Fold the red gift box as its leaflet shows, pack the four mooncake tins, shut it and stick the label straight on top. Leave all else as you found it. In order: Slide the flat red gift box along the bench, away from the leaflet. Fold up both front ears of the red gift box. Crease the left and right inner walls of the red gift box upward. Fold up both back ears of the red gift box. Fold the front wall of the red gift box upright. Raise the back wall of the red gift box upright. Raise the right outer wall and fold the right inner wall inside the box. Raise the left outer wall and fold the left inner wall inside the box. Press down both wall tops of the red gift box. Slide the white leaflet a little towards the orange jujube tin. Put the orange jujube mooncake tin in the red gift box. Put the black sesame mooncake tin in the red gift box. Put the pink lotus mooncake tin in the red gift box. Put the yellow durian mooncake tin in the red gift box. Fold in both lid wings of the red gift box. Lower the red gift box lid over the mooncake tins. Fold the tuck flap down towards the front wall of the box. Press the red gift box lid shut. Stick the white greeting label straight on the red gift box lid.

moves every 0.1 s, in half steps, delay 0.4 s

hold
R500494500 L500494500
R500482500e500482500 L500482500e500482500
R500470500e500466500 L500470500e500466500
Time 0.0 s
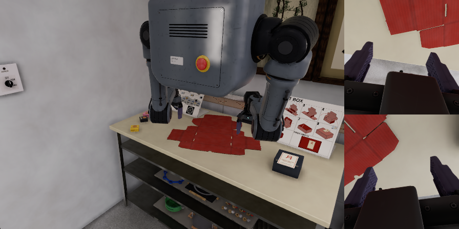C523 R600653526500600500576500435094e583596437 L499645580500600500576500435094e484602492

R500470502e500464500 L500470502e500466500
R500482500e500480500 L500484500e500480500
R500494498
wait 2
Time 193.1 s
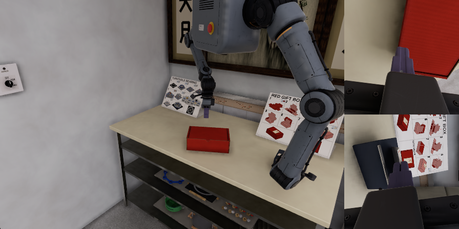C523 R628652475535524590514403520000e608563406 L551648578501600503482503402000e533536645

R424500583500486500500
R424500581502486500500
R425502579500486500500
R424500581500486500500
R424500581500486500500
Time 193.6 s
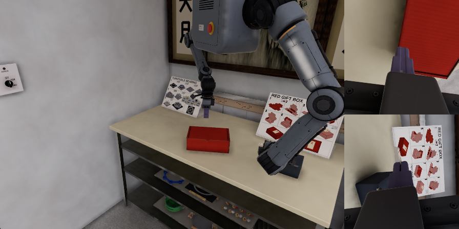C523 R609648493525524594512403521000e612561406 L550648578500600504482504402000e533536645

R423500579500484500500
R425502579500484500500
R426502579500486502500
R425500579500486502500
R423498579500486500500e484524563
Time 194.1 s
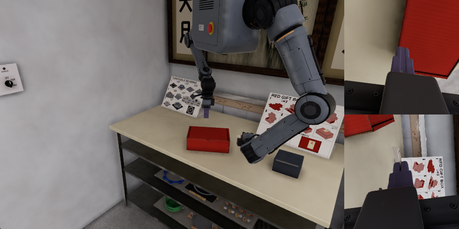C523 R588648516512523597509403522000e610569417 L550648578500600504482504402000e533536645

R425500579498486500500e478524563
R426500581498486500500e464520552
R431500574500488500500e463518548
R457500543500492500500e478510533
R487500513
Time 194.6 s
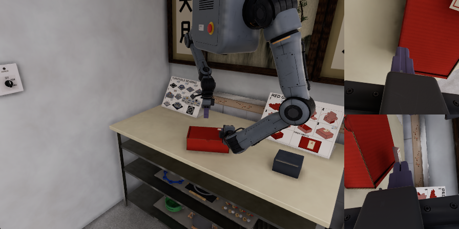C523 R567648537499523597506403523000e605576432 L550648578500600504482504402000e533536645

hold
hold
R494516498 L517520483e521526489
R492534493 L534538466
R493540487500502500500 L539544459
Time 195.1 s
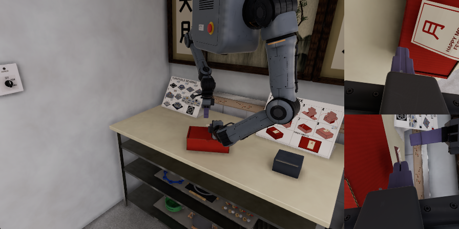C523 R555648550492523597504403524000e598580442 L550648578500600503482504402000e533536645

R493540489 L532542466500502500500
R493538489 L518542477
R497536488 L507542486
R499522492 L501538492
L500530498
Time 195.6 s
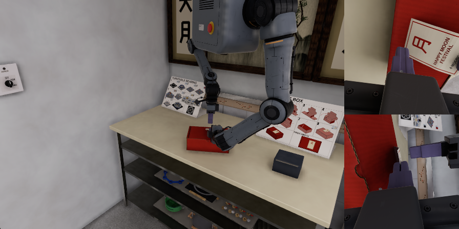C523 R554655548492523597505403524000e593581444 L557656572501600503481504402000e538545640

L500516500
hold
hold
R500500498500500500512
hold
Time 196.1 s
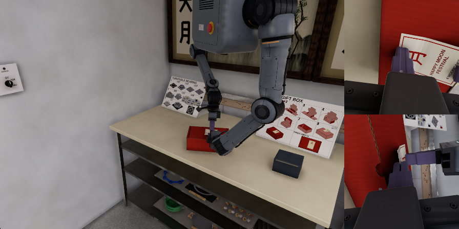C523 R553661546493523597505403523000e586581447 L559665569501600503481503402000e541552635

hold
hold
hold
hold
hold
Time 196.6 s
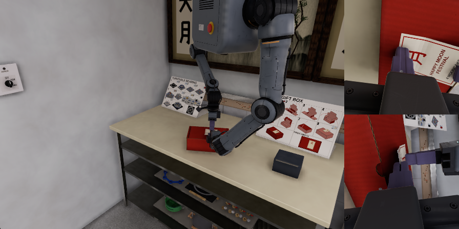C523 R553661546493523597505403523000e586581446 L559665569501600503481503402000e541553635

hold
hold
R500496500
R497494486
R493494457
R488498437496500500500
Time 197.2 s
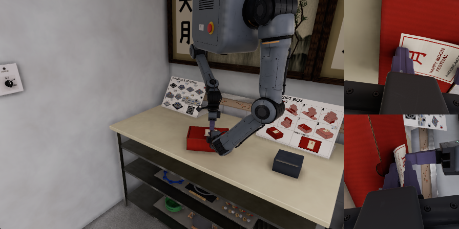C523 R553661546493523597505403524012e586581446 L559665569501600503481503402000e541553635

R486508435490500501500
R491526453488502503500
R497550480488500503500
R500550502492500501500 L498508496
R505528514 L497508486
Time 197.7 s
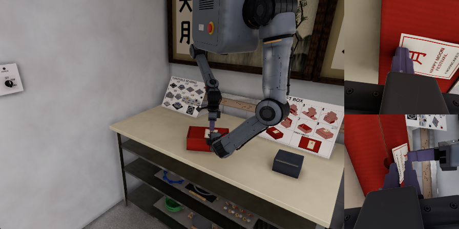C523 R551660537493526596505404526012e588581440 L559665569501600503481503402000e541552635

R501508512498500500500 L496508476
L492510463
L491510455e511522481
L491510455
L491510455
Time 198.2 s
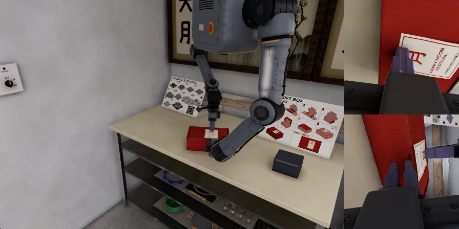C523 R550669535493532594506406533012e584581441 L558665568501600504481504402000e541553634

L491510457
L491510455
L488510447
L491510459
L492510465
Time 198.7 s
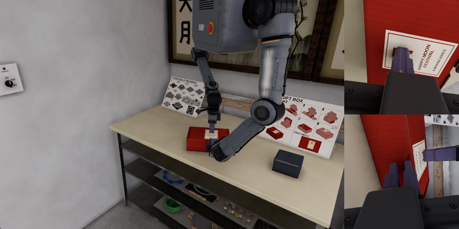C523 R550669534493533594506406533012e584581441 L557665561501600506481506402000e542557630

R500500504 L489510451
L490510447
L489510453
L491510457
L490510463
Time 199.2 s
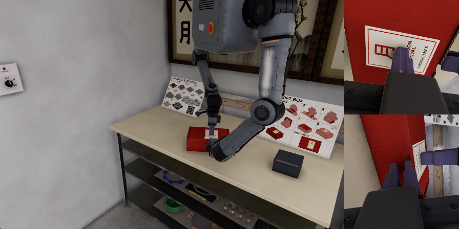C523 R551669534493533594506406533012e584581441 L556665553501600506481506402000e543562625

L494508476
hold
hold
L498502498
R498496500 L498490504
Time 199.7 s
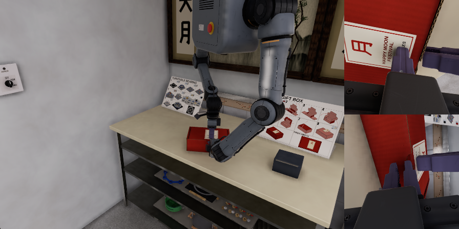C523 R550669534493533594506406533012e584581441 L554665544501600505481505402000e544566620

R492482465 L493460514e498480526
R485468427e532488438 L485432515e500472536
R483464403e531482428 L481422509e499470538
R482462409e523478433 L479420509e504470534
R490476447 L477418512e514468531
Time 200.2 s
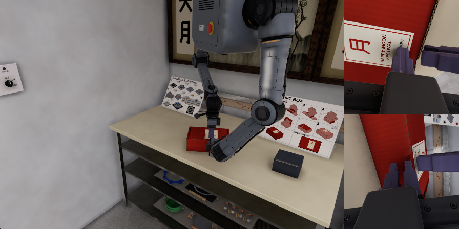C523 R550668533493533594506406533012e584581441 L553663545501600504481504402000e543566621

R497492484 L479424511e524472528
L487454511e519484515
Le508494507
L500498500
L502500500
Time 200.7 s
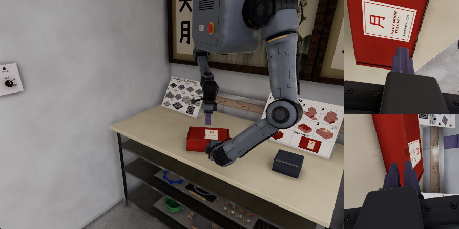C523 R547660514493533594506406534012e591577425 L548642547501600503481503402000e545557630

hold
R500498498500500502540 L500498500500500500540
R501484488500500502540e510490477 L500478500500500500540
R501466478500500500540e515482457 L500458500500500500540e497490510
R502456472500500498540 L500450498500500500540e493490510
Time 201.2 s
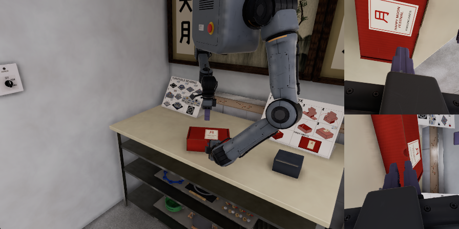C523 R547660514493533594506406533012e591577425 L547638548501600503481503402000e548555632

R502460474500500500540 L500454500500500500540e495490508
R503476486500500500538 L500472502500500500540e498494504
L500492500500500500535
L500500500
R498500500
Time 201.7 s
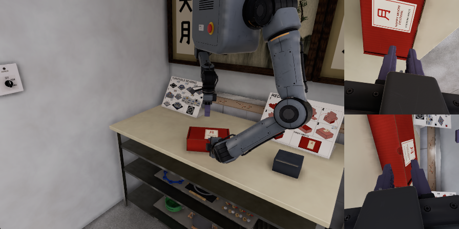C523 R547653509493533594507406534039e594574418 L547629548501600503481503402028e548554634

hold
hold
hold
hold
hold
